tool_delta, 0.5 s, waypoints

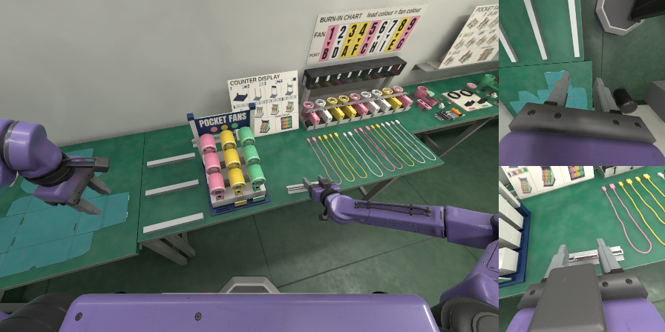R 262 675 410, -14 52 84, 99 0 16, 56. L -380 437 207, 0 100 0, 0 0 -100, 46. Base. Head 0 54. Camera 761, 0 81 58, 100 0 0

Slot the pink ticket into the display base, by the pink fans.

R458502527500500500500 L499500500 B500500500
